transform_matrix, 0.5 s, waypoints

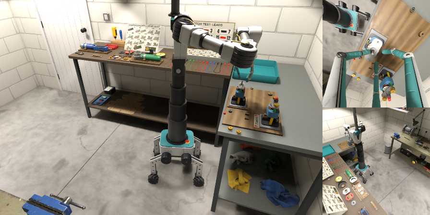R 442 -125 1041, 0 0 -100, 96 -28 0, 43, tips 0 -28 199, 24 14 200, -24 14 199. Base. Camera 22 -1445 1658, -9 83 -54, 100 9 -2
matrix: 0.276 0.961 -0.001 0.442 0.961 -0.276 -0.002 -0.125 -0.002 0.000 -1.000 1.041; gripper: 0.043; thumb: 0.000 -0.028 0.199; index: 0.024 0.014 0.200; middle: -0.024 0.014 0.199
base: 0.000 0.000 0.000

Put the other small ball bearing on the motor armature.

matrix: 0.267 0.964 -0.005 0.508 0.964 -0.267 0.000 -0.020 -0.002 -0.005 -1.000 0.984; gripper: 0.034; thumb: 0.000 -0.025 0.199; index: 0.023 0.013 0.199; middle: -0.023 0.013 0.199
base: 0.000 0.001 0.000
